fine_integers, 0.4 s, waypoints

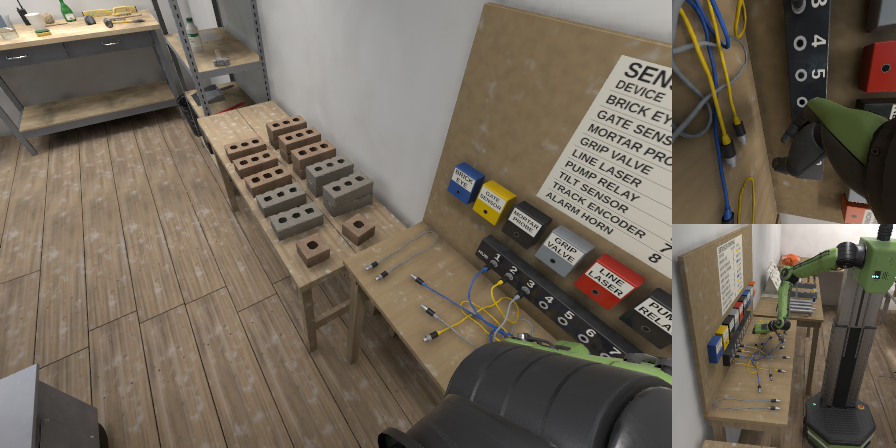R 0 -611 902, -71 -27 -65, 25 -96 13, 15, tips 15 26 124, 15 68 126, 6 44 74, -10 40 66. Base. Head -34 46. Camera 117 -46 1624, 58 -39 -72, -56 -83 0
-12,-61069,90229,26605,2579,-11833,1493,1488,2599,12422,1514,6801,12558,585,4384,7437,-1007,4020,6615,0,0,0,-5989,8001

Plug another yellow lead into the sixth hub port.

958,-60894,89797,26733,2506,-11805,1516,1430,2621,12444,1471,6819,12580,571,4391,7454,-1005,4020,6625,0,0,-1,-5987,8000
